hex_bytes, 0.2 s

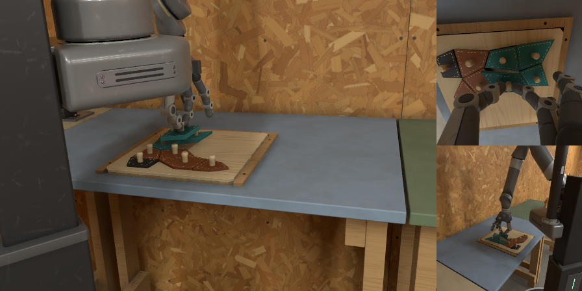R -105 289 1089, 2 100 6, 43 -7 90, 10, tips 0 -19 175, 30 95 176, 0 15 177, -30 94 176. Base. Camera 366, -1 31 95, 100 5 0

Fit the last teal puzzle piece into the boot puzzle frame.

7E57E587D8027FF823FFF800800800800800800800800800800800800800800800
